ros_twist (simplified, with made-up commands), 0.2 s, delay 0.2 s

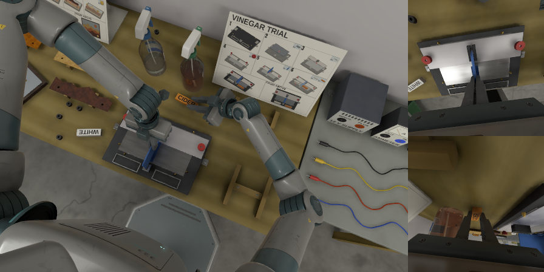R 592 70 24, 8 76 -64, -99 10 0, 24. L 374 122 90, -21 0 -98, 0 -100 0, 3. Base. Camera 236 -123 974, 25 11 -96, 38 -92 0

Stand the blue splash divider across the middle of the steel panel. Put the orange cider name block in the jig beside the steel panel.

right_twist: {linear: {x: 0.000, y: 0.000, z: 0.000}, angular: {x: 0.00, y: 0.00, z: 0.00}}
right_gripper: {position: 0.000}
left_twist: {linear: {x: -0.001, y: -0.002, z: -0.024}, angular: {x: 0.00, y: 0.00, z: 0.00}}
left_gripper: {position: 0.000}
cmd_vel: {linear: {x: 0.000, y: 0.000}, angular: {z: 0.00}}
